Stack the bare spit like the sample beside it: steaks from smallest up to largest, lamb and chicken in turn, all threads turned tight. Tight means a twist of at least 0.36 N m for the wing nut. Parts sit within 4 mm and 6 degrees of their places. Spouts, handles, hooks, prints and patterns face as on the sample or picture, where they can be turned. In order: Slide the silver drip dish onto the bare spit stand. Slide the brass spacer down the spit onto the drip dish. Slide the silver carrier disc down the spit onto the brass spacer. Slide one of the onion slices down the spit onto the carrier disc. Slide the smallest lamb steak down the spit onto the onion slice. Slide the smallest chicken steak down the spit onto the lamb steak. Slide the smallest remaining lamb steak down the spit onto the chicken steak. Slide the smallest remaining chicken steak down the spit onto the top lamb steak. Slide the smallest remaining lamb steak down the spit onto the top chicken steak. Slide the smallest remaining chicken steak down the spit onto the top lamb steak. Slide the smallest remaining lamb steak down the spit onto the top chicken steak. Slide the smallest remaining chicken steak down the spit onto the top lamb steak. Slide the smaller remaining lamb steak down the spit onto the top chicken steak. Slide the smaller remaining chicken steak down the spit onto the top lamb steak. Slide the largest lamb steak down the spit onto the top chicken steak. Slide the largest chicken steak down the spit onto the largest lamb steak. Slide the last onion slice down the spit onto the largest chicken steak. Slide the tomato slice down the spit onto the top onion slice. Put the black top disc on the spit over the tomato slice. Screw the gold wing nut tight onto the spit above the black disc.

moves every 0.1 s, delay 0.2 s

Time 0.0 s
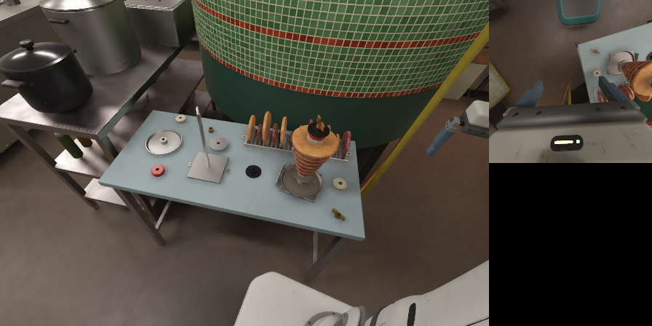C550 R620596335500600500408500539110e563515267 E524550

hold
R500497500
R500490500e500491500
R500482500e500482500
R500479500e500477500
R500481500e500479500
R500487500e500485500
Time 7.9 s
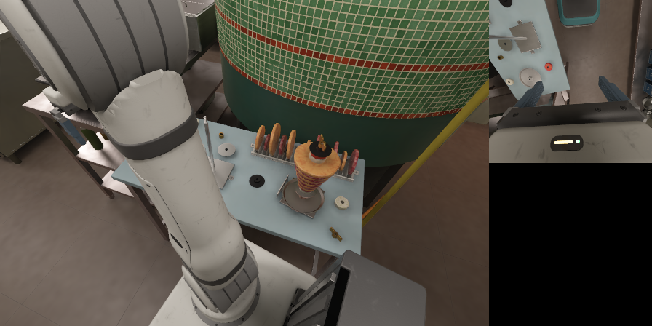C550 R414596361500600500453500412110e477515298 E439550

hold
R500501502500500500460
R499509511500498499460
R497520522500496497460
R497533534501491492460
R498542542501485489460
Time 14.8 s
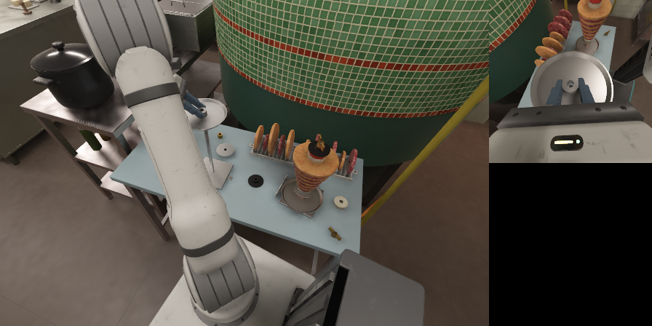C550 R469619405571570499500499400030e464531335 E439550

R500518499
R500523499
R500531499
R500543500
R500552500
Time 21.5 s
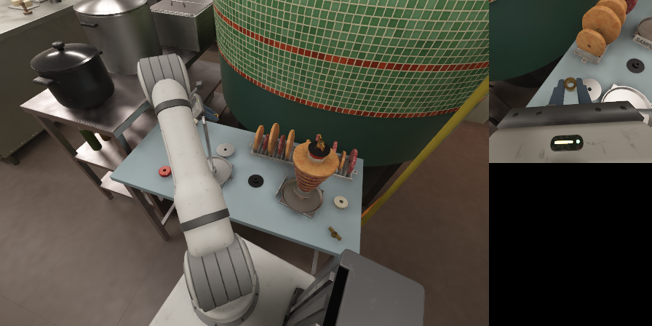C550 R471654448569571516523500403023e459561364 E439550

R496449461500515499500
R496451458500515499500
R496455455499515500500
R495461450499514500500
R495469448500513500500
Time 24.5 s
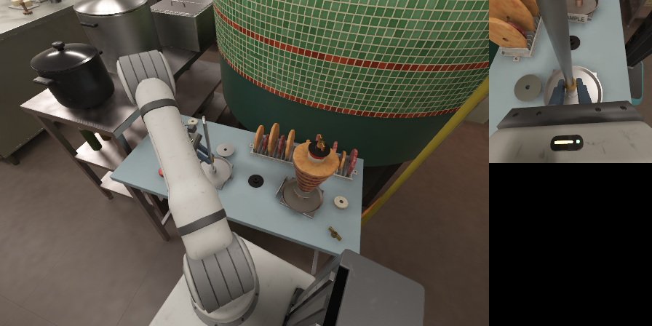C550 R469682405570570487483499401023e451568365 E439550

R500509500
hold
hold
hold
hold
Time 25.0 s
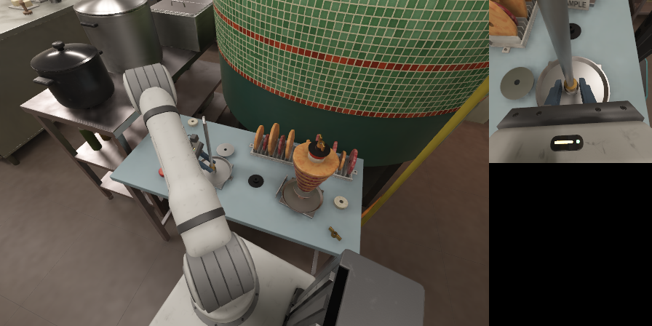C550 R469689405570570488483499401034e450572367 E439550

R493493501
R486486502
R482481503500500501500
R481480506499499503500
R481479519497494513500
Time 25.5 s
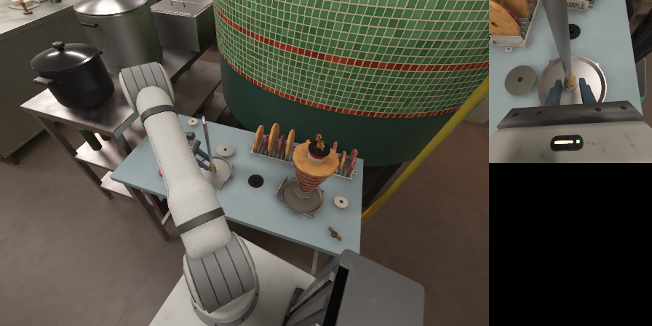C550 R464684406570570487483499401034e449569365 E439550

R483479531494489524540
R492480538492486530540
R502485539492485531540
R511490537493485530540
R517494532493486529540
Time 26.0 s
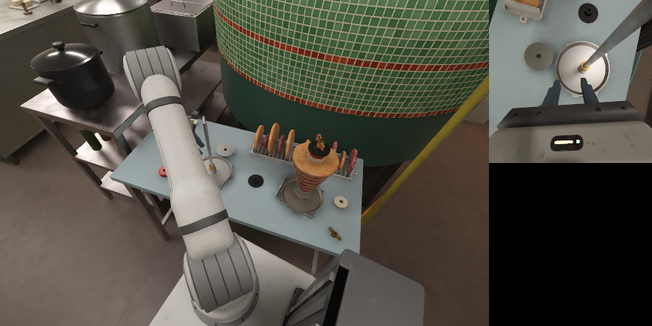C550 R458674421539592489506485401048e460559364 E439550

R522498527493486528540
R525502524493486528532
R528506521493486529500
R531511517492485531500
R533519512491483534500
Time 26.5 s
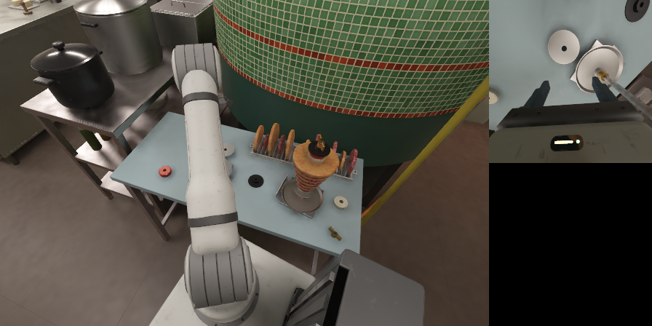C550 R469674436491598479538484409093e482565372 E439550

R531525507491483535500
R520528501494487527500
R507525497496492517500
R499515496498496508500
hold
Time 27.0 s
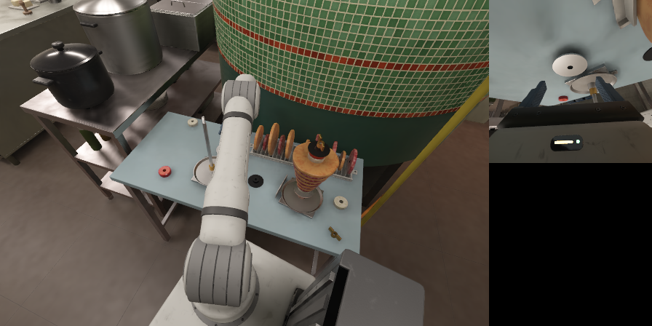C550 R481686439453579460564500423098e501593382 E439550

hold
hold
R497507498
R495515497
R494519496
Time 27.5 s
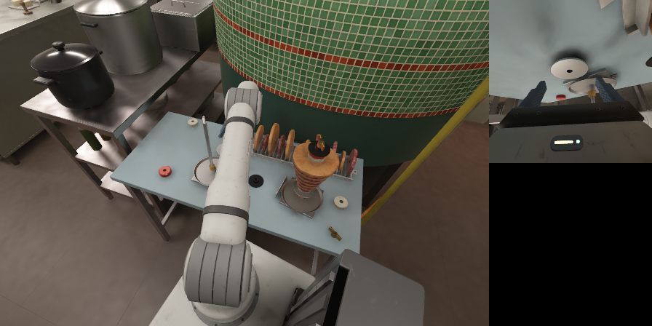C550 R481688439451578460565501424098e501596383 E439550

R495518496
R496514496
R497511497500500500478
R498506499
R499503499
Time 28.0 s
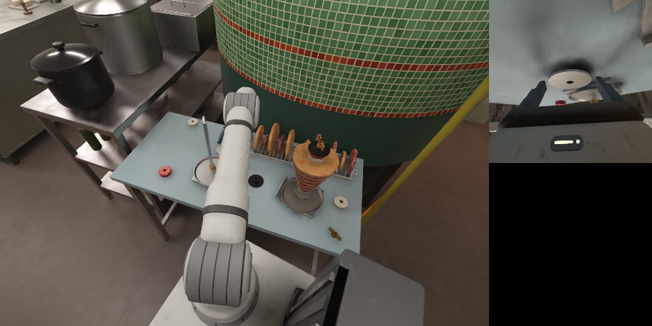C550 R478697437452577459565501424098e500600384 E439550

hold
hold
hold
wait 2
R500486501
R500471500
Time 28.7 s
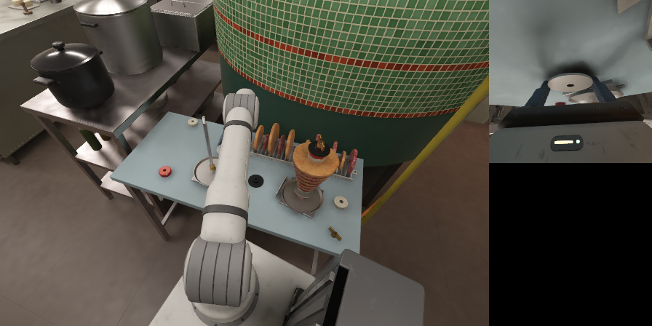C550 R478697436452578459565501424082e500600384 E439550

R499453497
R497443493
R496437492
R496437491
R496437491
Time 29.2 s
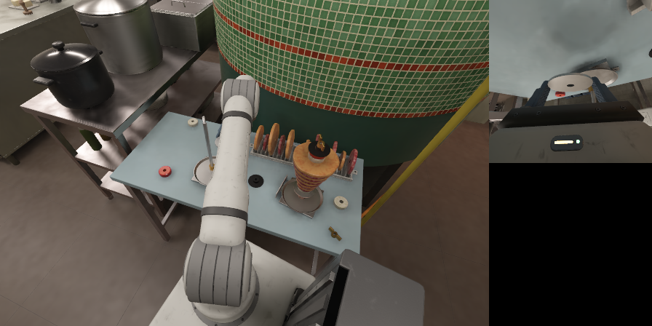C550 R477677435452578460565501424082e499580379 E439550

R497437491
R497437491
R497437490
R497438489
R496438487
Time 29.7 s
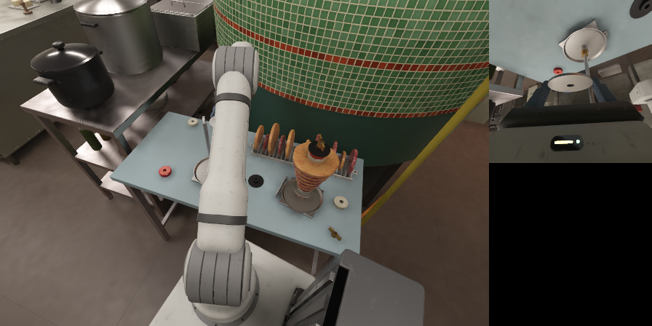C550 R475644430452578460565501424082e497558368 E439550

R495440483
R493445477
R489466465
R485489457
R487508462
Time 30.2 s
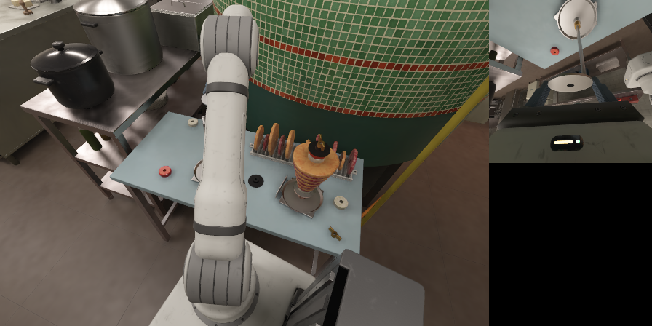C550 R472613420452578460565501424082e495540353 E439550

R492516475
R497513489
R499505497
R500500499
hold
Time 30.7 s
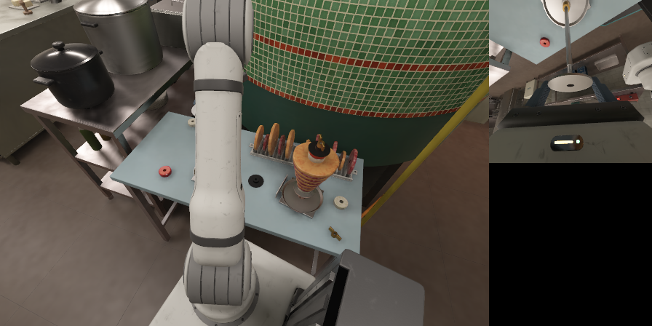C550 R468617405451578460565501424082e493533345 E439550

hold
R498502498
R495507496
R496513497
R499517500
R500517500
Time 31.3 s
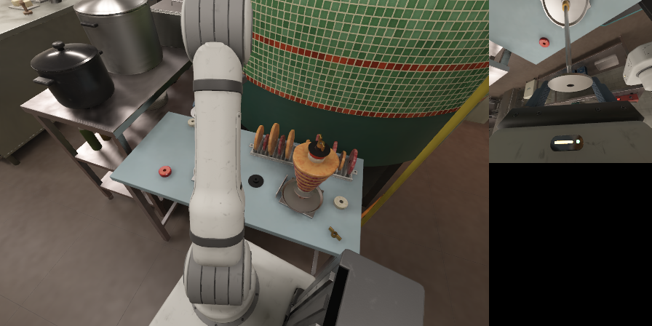C550 R466620404452578460565501424082e492534346 E439550

R500516500
R500524500
R501535500
R501547500
R500554500
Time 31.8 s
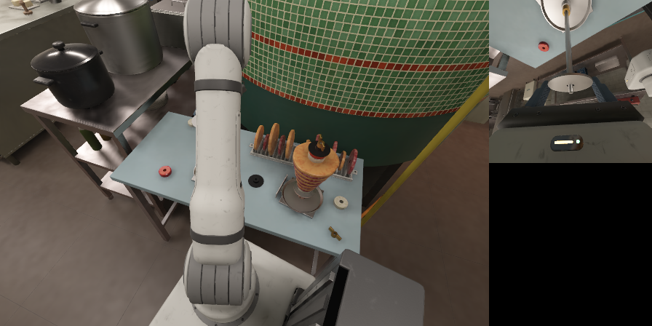C550 R466634404452577459565501424082e493538351 E439550

R500557500
R500558500
R500558500
R501556500
R501549500
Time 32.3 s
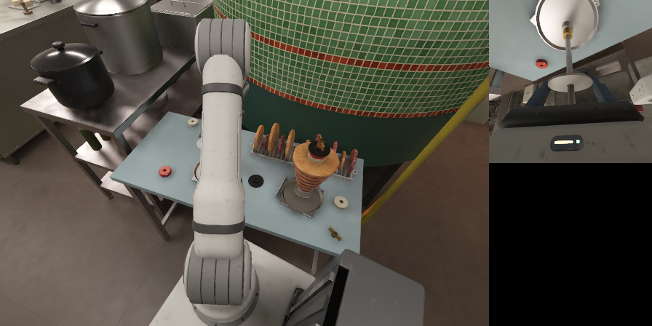C550 R466661405451577459565501424082e493552364 E439550

R500540500
R500527500
R500517500500500500511
R500508500
R501503500
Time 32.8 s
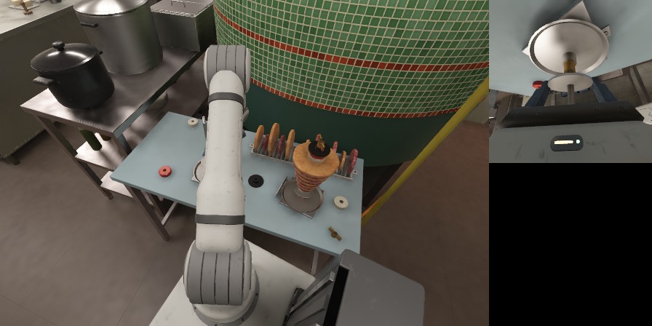C550 R466683405451577459565501424084e493565372 E439550

hold
hold
hold
R505492504
R510484508
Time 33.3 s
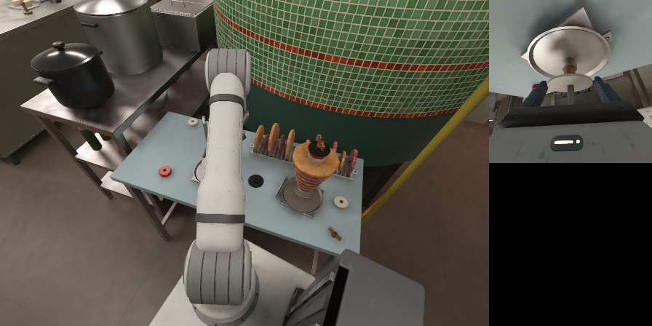C550 R467684405451577459565501424093e493565373 E439550

R513478511500500499500
R512477515501499496500
R503480528503494486500
R491484543506490475474
R480490552510488468500
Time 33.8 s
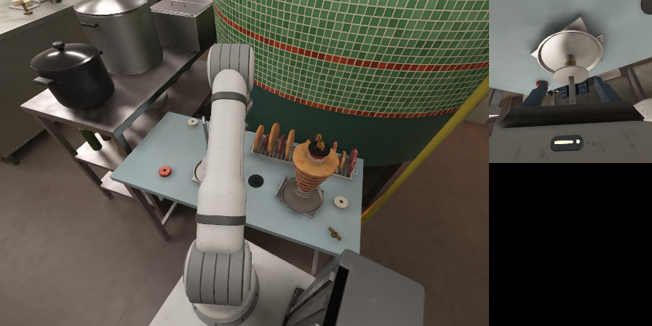C550 R471674413460582459567496426093e493562371 E439550

R475496556515488467500
R472501557521487469500
R469504558525487473500
R466507558528486477500
R465509559530485481500
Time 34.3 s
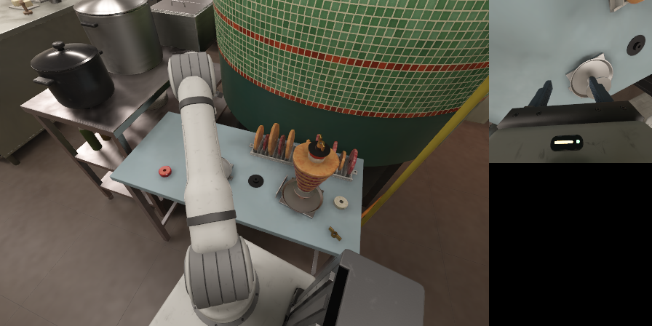C550 R459672442518597485574477437067e469570372 E439550

R464512559532483486500
R463515558533481490500
R463519556532480495500
R464523552528479498500
R473525539520483500500
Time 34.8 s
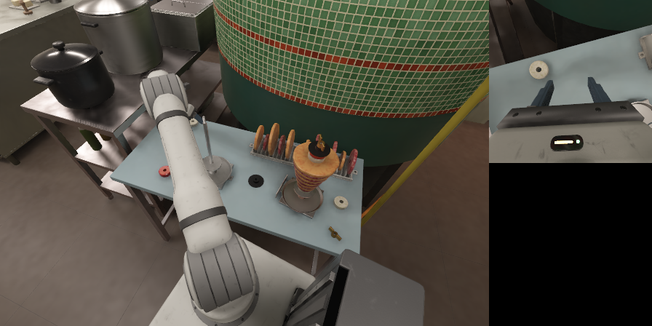C550 R441678472535582546587490452067e452584373 E439550

R485524524512490501500
R494515512505495501500
hold
hold
hold
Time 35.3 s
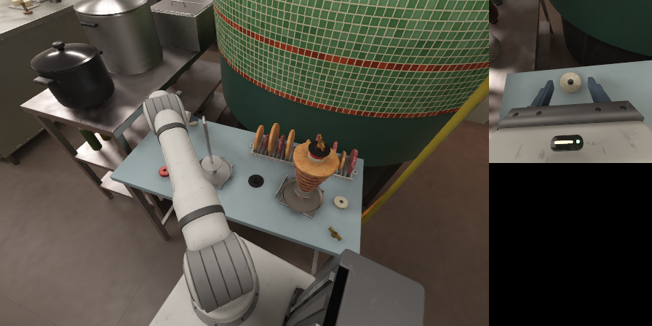C550 R433687485525571566594498466067e450596375 E439550

hold
R501507503
R502514505501500500500
R503520507
R503518507
R502514506
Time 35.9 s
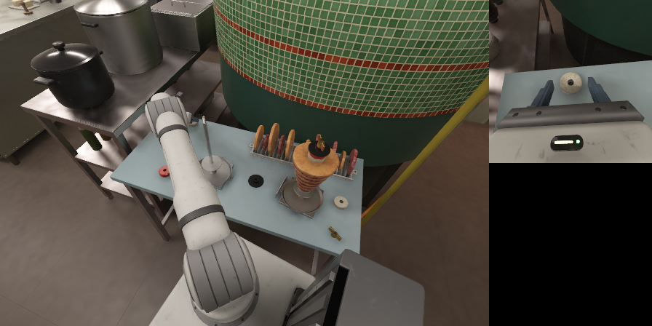C550 R433691486525570566594499466067e451602376 E439550

R501510504500500500482
R501506502
R500502501
hold
hold
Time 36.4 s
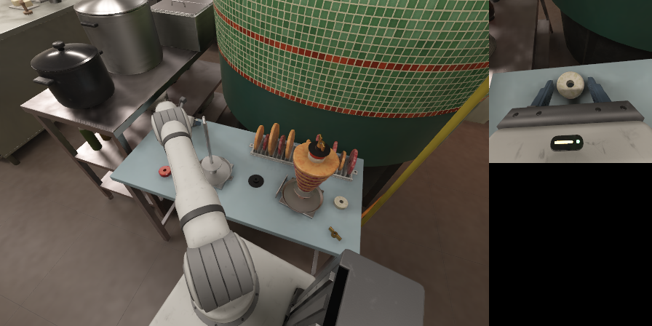C550 R434697488525570566594499466059e451608377 E439550

hold
hold
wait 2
R501486500
R501470499
R504453492
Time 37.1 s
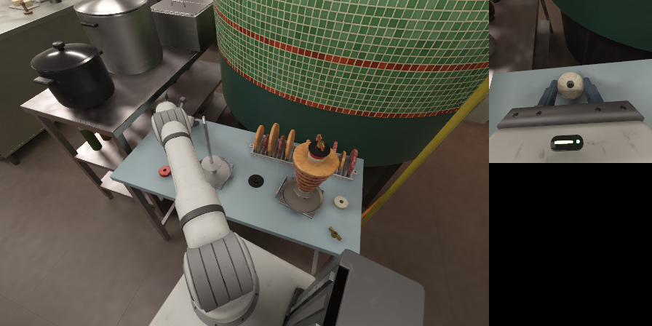C550 R435694488525570566594499466050e451606376 E439550

R507446482
R511442474
R513444468
R515446465499501500500
R516448462499505500500
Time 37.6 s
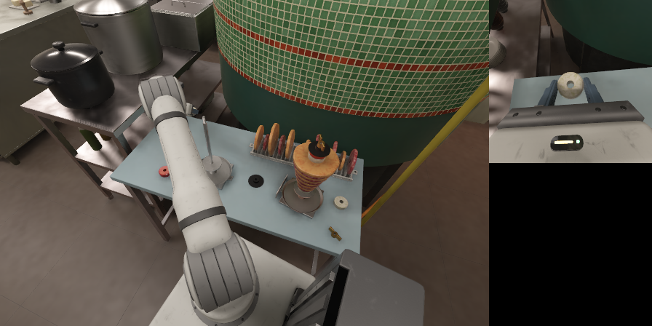C550 R439669478525570567594499466050e454574370 E439550

R519449459500518500500
R522451456500531500500
R523453454500540500500
R523454451499544500500
R522456447499546500500
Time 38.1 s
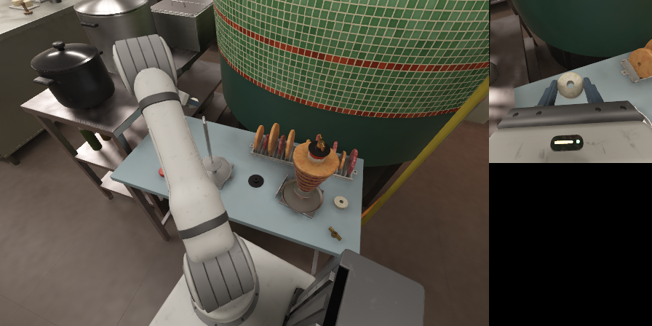C550 R449642456548570553574500433050e456551356 E439550

R521458444499546499500
R521461442499546499500
R521464440499544500500
R521470439499534500500
R520478441499522499500
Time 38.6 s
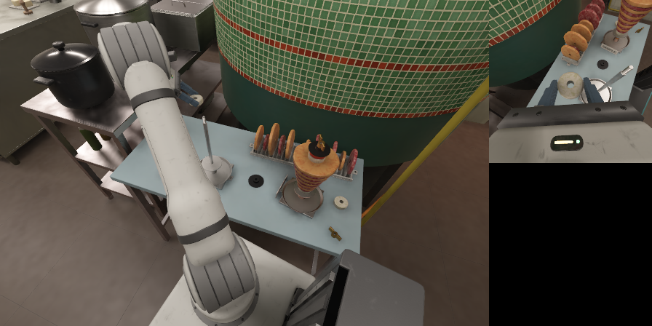C550 R461621427570571502503499400050e458544350 E439550

R516491451500511499500
R512503465
R506506482
R502503494499501500500
R500500500
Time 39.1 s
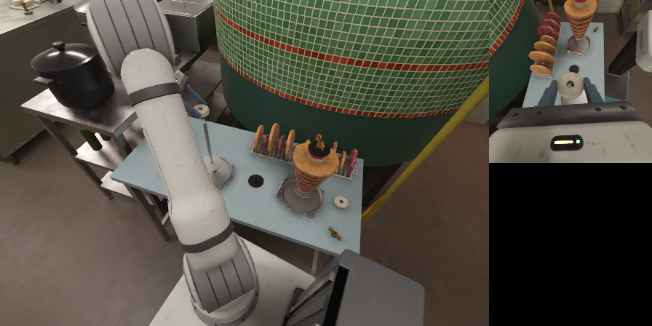C550 R468617405570570488484499401050e463533339 E439550

hold
hold
hold
R502503500
R504507500
R503512500
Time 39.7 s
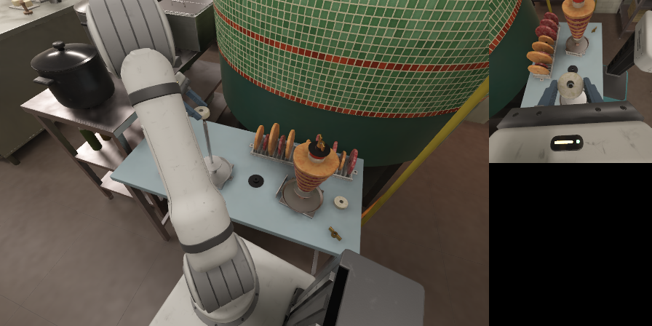C550 R468618405570570487483499402050e463534340 E439550

R501515500
R500516500
R500516500500500500513
R500510500
R500504500
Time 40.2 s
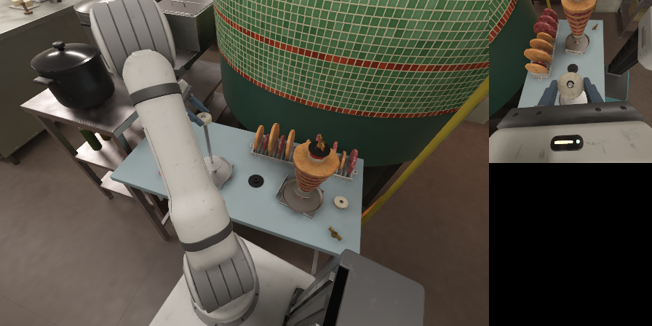C550 R469626405570570487483499402053e462536342 E439550

hold
hold
hold
R501494500
R502489499
R503487499
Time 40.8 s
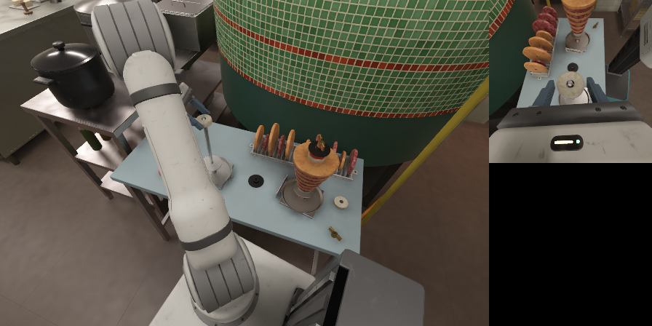C550 R469627405570570487483499402063e462536342 E439550

R502489499500500500464
R501491500
R500494500
hold
R500499500
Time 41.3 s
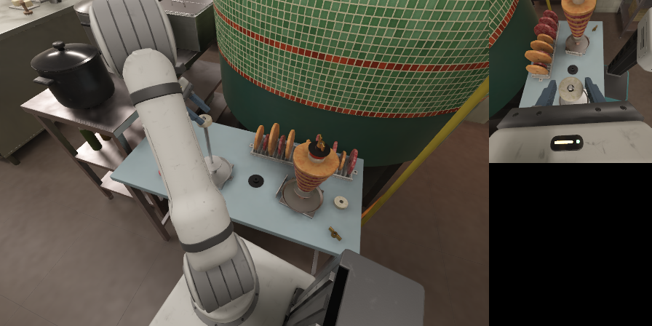C550 R470621405570570487483499402047e464534340 E439550

hold
hold
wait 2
R500506500
R500512500
R500521500
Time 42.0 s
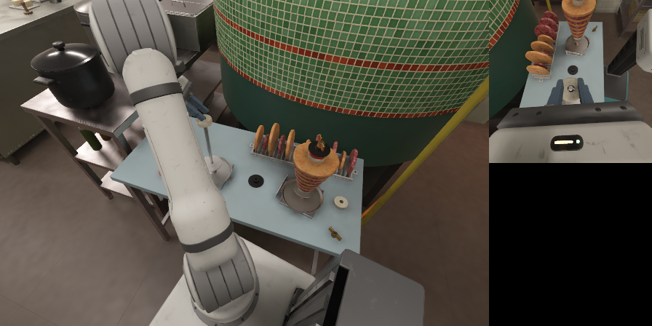C550 R470621405570570487483499402027e464534341 E439550

R500529500
R500543501
R500554501
R500560500
R500561500
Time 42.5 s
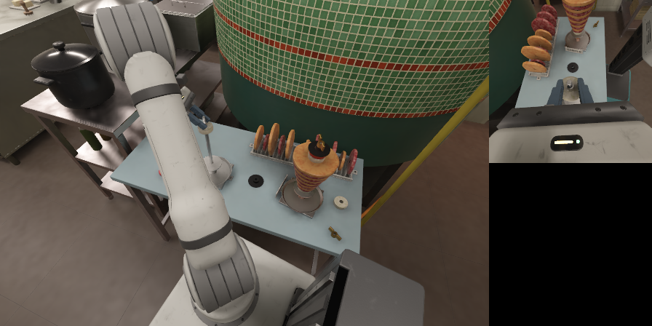C550 R470638405570570487483499402027e460541348 E439550

R500561500
R500560500
R500554500
R500545499
R500532499
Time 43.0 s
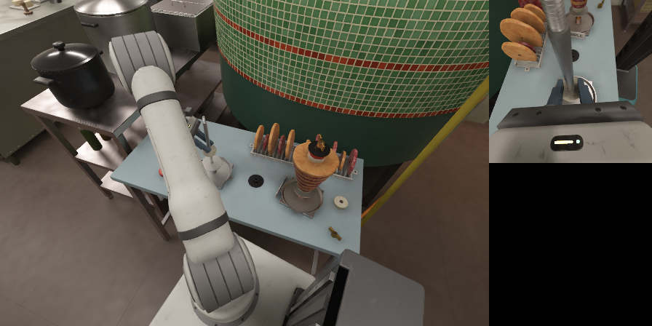C550 R470665405571570487482499402027e455556359 E439550

R500522500
R500512500
hold
hold
hold
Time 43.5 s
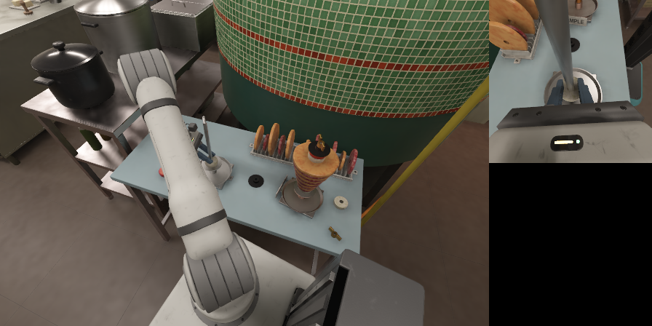C550 R470676405571570487483499402027e453562363 E439550

R495496501
R488488502
R484479503
R484476504501501501500
R486472511503505503500
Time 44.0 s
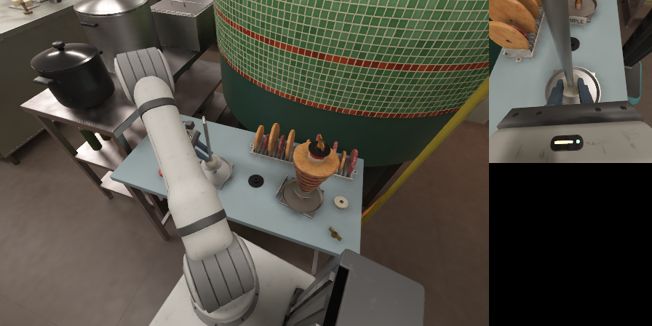C550 R466671406570570487483499402027e452560360 E439550

R492470518505512505493
R510474528509524508500
R528480536514533511500
R541484538517538512500
R547486533518539512500
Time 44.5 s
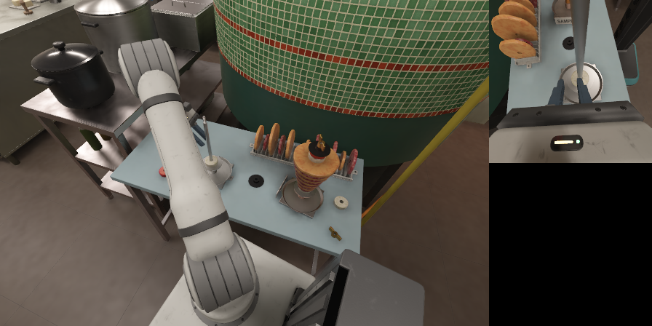C550 R467658417555580477452508413020e461556362 E439550

R550488528518540510500
R553489524518540509500
R555489521519540507500
R557489517519540506500
R557489513518540505500
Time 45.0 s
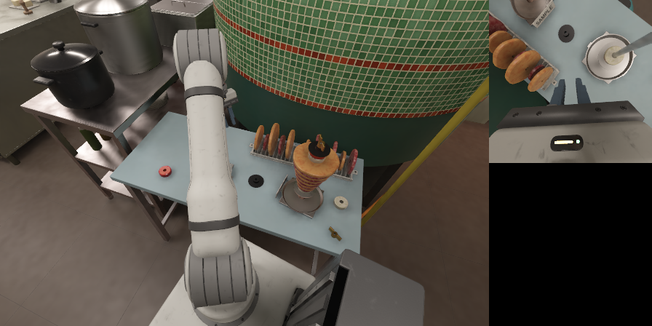C550 R493651432521595479405515473020e486551364 E439550

R559490509517537504500
R561491505513526502500
R562494500507515501500
R562498496503507500500
R562503493
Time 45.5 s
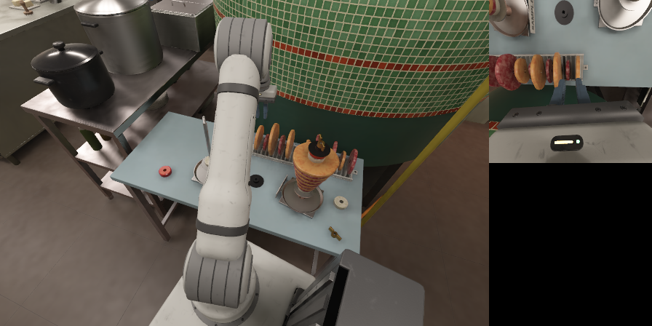C550 R525647436507600496405508531020e505546358 E439550

R560511489
R556521486
R546536487
R534545489
R519544493
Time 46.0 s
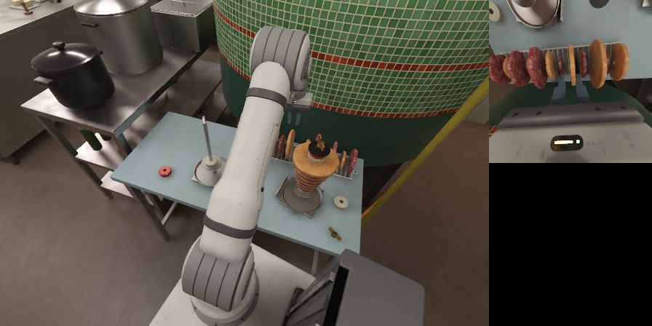C550 R555655431507600497406508533020e521552358 E439550

R509534497
R502519499
hold
R500500500
hold
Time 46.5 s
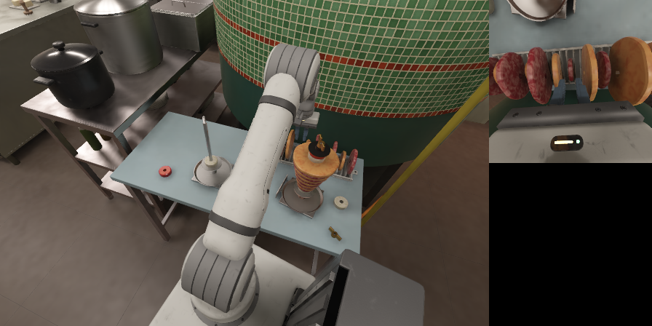C550 R561670429508600497406508533020e525559362 E439550

R500501500
R501510500
R502520499
R503527499
R502529499
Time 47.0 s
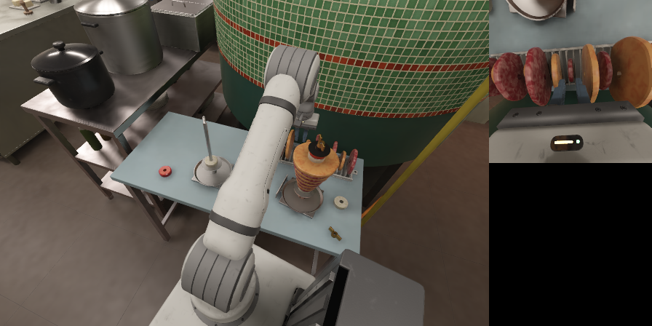C550 R561674429508600497406508533020e526561363 E439550

R501523499
R501515500500500500491
R501507500
R500503500
hold
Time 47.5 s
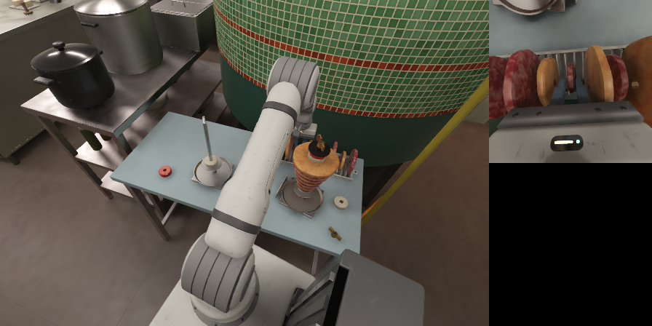C550 R562685429508600497406508533013e528568366 E439550

hold
hold
hold
R500487500501500503500
R500472500502500505500
R500457500502500505500
